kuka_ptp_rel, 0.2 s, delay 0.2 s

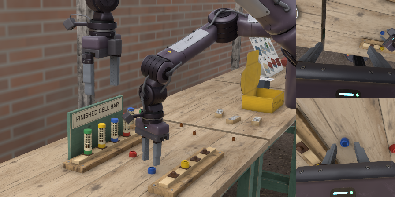R joints 90 -2 -118 66 -64 11 98, 516 28 46, 0 0 -100, 89 -46 0, 42. L joints 135 35 -134 86 -79 36 130, 539 281 322, 0 0 -100, 0 -100 0, 110. Torso joints 776. Base. Camera 0 1202 549, 40 -89 -24, -91 -42 2

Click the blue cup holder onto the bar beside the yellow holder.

R: PTP_REL {A1 -0.94, A2 -0.42, A3 -0.42, A4 -0.99, A5 0.56, A6 -0.27, A7 -0.33}
L: PTP_REL {A1 0.03, A2 0.03, A3 0.02, A4 0.07, A5 -0.01, A6 -0.02, A7 0.04}
